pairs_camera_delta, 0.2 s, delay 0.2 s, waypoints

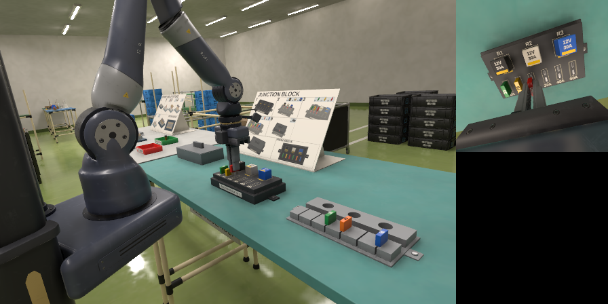R 21 42 809, 9 96 25, 59 15 -79, 7. Base. Camera 1173, -9 -96 -25

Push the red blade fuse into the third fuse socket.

position x=+0 y=+6 z=+1 rotation rx=+0.5 ry=+0.1 rz=-0.3 grip=-7 | base forward=+0 left=+0 turn_left=+0.0
